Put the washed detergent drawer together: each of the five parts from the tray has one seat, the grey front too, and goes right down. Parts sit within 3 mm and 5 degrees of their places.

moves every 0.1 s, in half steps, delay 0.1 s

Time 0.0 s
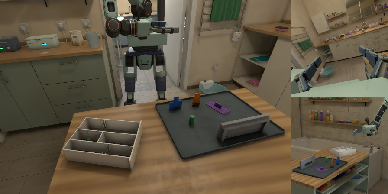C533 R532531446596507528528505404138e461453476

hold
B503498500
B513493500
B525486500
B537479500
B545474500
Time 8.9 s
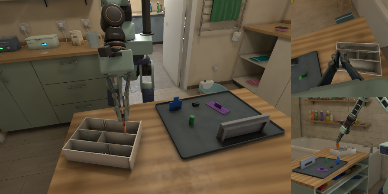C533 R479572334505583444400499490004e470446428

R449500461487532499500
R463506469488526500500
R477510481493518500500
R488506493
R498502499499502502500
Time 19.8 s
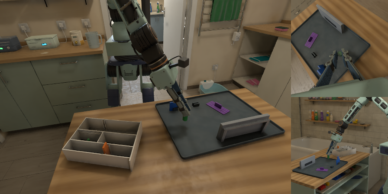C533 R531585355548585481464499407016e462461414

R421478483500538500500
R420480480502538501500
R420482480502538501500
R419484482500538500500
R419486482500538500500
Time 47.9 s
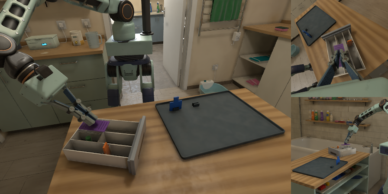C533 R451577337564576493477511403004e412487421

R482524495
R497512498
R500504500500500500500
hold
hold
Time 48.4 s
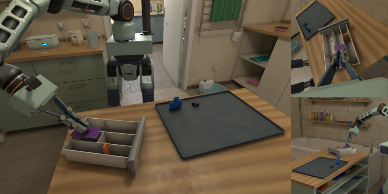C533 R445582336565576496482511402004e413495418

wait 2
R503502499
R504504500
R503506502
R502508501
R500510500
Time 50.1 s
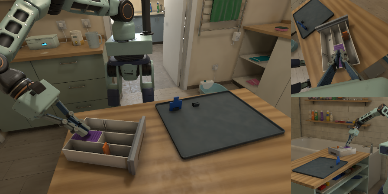C533 R445586335563577494481508402004e412495418

R502508504490500508500
R501508503492500505500
R502512501
R502514501
R500500500
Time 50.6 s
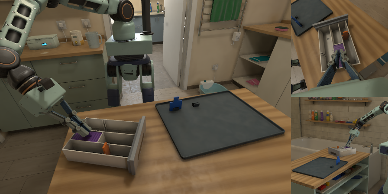C533 R446587336559579487481498402004e410490422

hold
hold
hold
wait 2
R502502501502500501512
hold
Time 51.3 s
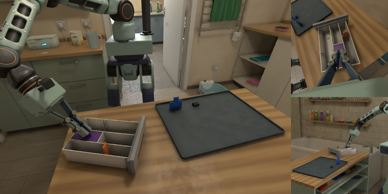C533 R446587336559580487481498402004e410489422

hold
hold
hold
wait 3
R500486500
R503472502
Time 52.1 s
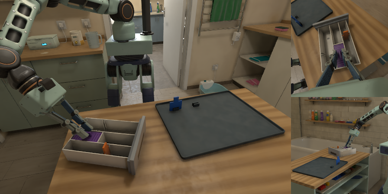C533 R446587336559580488481499402018e410489422

R523464512498496499500
R548466525498492499512
R571472540501488498500
R587480550501486498500
R596486554500486500500e515460510
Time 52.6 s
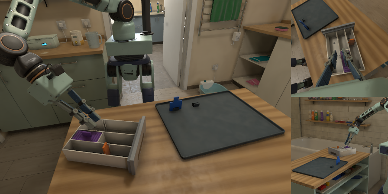C533 R453580340560580489485498401022e412480424

R599490553500486500500
R600494556501484498500
R598496555501484498500
R600498556501484498500
R598500555501486498500e525486490
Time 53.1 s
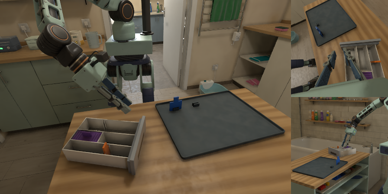C533 R482577356561579499500499400030e418470425

R599504553501486498500e526490488
R599504553500486500500e532492483
R598506555498484499500e536494480
R596508554499484497500e540498478
R586512547501488498500e539502475
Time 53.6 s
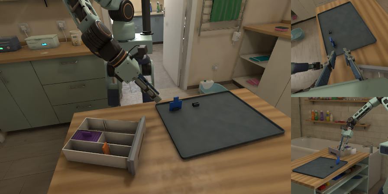C533 R509578371561579507514498401030e427467421

R573516539500490500500e534506476
R548516528500492500500e523510482
R525514516e512510489
R508508505501498498500e504506493
Re499504497
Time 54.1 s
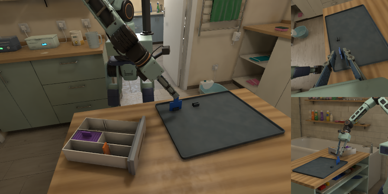C533 R525582380560579512522499402030e435468416

hold
hold
R503506499
R508514498
R510522499
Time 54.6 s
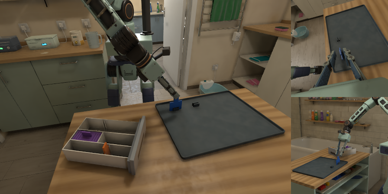C533 R526583380560579513522499403030e435469416

R511528502
R511524502501502498500
R507514500
R502506501
R500502500
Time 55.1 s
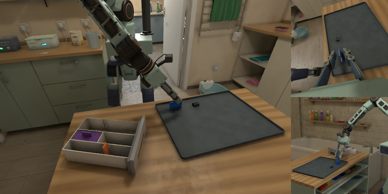C533 R528588381561578513522499402030e436474412

hold
R500500500500500500470
hold
hold
hold
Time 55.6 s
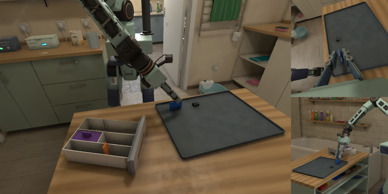C533 R529589381561578513522499402016e436474412

hold
hold
hold
hold
R500492500
R500480500
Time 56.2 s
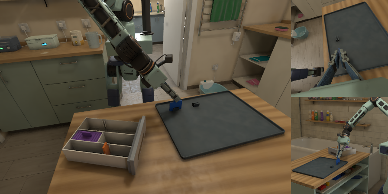C533 R529589381561578513522499402004e436474412

R500468500
R498460499500502500500
R485460493500516500500
R471462486500530500500
R460470484501536498500
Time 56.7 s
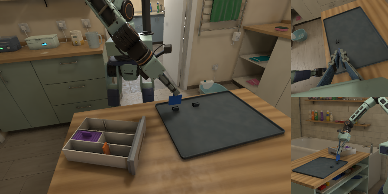C533 R526579380562578508514499401004e436467417

R455476481501538498500
R453480477500540500500
R450484478500538500500
R450486478500538500500
R450488478500540500500
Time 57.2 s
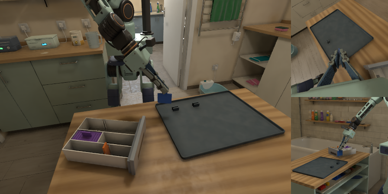C533 R514574374561578486478499403004e429458428

R450488478500538500500
R450490478500538500500
R448490477500538500500
R448492477500538500500
R450492478500540500500
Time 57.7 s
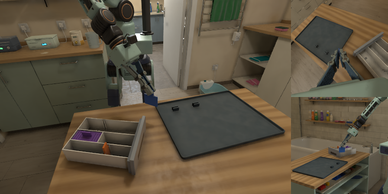C533 R500571368552578465444500417004e425452437

R450492478500540500500
R447494479500538500500
R447494479500538500500
R446496477500540500500
R448496477499540502500e522482507
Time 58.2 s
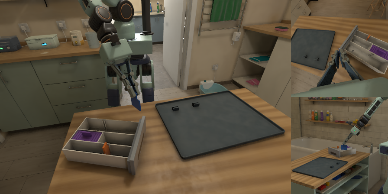C533 R485569362536578448418500443004e424448443

R447498479501538503500
R449498480502538501500
R446498477500540500500
R447500479500540500500
R447502479500538500500
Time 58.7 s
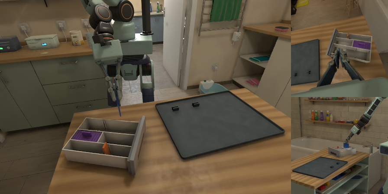C533 R471568356515578439403500476004e429445444

R447506479499538502500
R448510477499538502500
R452516479500540500500
R465518488500532500500
R481518493499522502500
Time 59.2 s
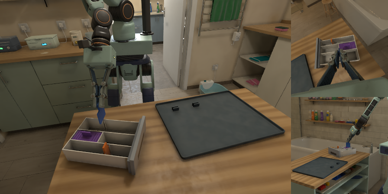C533 R457571350493578438401501512004e433446439

R492512497
R498506499500504500500
hold
hold
hold
R498502499
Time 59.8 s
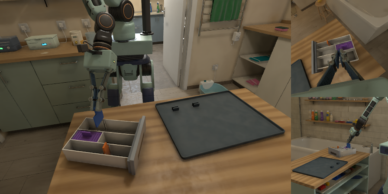C533 R456573350488578438402500519004e433448436

R499506497502500501500
R499510497
R500510500
R497510501
R500510500
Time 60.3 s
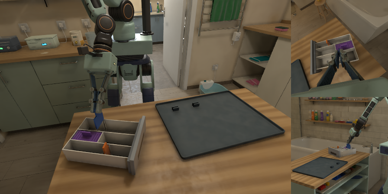C533 R455575350488578439402500519004e433449434

R500512500
R500512500
R500510500
R500510500
R500512500
